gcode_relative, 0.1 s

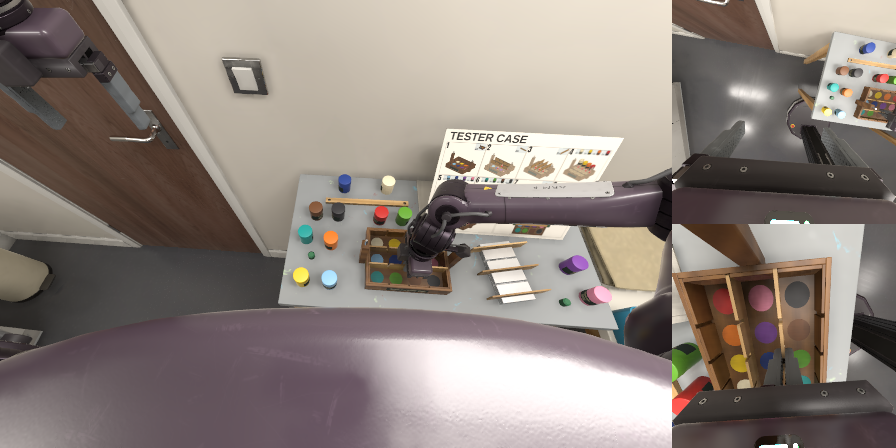R 352 -194 45, 0 0 -100, -100 7 0, 3. L 421 333 472, 0 0 -100, 0 -100 0, 110. Base. Head 0 62. Camera 120 1 729, 47 0 -88, 0 -100 0

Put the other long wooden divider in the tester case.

T1 G91 G1 X0.0 Y-0.3 Z-2.5 A0.0 B0.0 C0.0 S0.4
